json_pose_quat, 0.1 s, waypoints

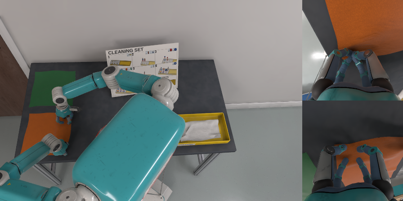R 484 -26 823, -9 16 -98, 24 96 14, 36, tips 0 -28 124, 22 0 123, 0 22 123, -24 0 123. L 380 109 811, 9 -15 -98, 97 -23 13, 0, tips 0 4 118, 7 0 120, 0 -7 120, -5 0 119. Base. Camera -169 248 2167, 22 -44 -87, -82 -57 8
{"right": {"position": [0.484, -0.026, 0.823], "rotation": [0.056, -0.116, -0.989, -0.076], "gripper": 0.036, "thumb": [0.000, -0.028, 0.124], "index": [0.022, 0.000, 0.123], "middle": [0.000, 0.022, 0.123], "ring": [-0.024, 0.000, 0.123]}, "left": {"position": [0.380, 0.109, 0.811], "rotation": [0.086, 0.784, 0.615, -0.008], "gripper": 0.000, "thumb": [0.000, 0.004, 0.118], "index": [0.007, 0.000, 0.120], "middle": [0.000, -0.007, 0.120], "ring": [-0.005, 0.000, 0.119]}, "base": [0.000, 0.000, 0.000]}

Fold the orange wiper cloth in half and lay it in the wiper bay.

{"right": {"position": [0.483, -0.024, 0.823], "rotation": [0.059, -0.109, -0.989, -0.077], "gripper": 0.040, "thumb": [0.000, -0.027, 0.124], "index": [0.027, 0.000, 0.123], "middle": [0.000, 0.027, 0.123], "ring": [-0.026, 0.000, 0.123]}, "left": {"position": [0.381, 0.110, 0.810], "rotation": [0.088, 0.781, 0.618, -0.008], "thumb": [0.000, -0.007, 0.110], "index": [-0.016, 0.000, 0.102], "middle": [0.000, 0.017, 0.101], "ring": [0.016, 0.000, 0.102]}}
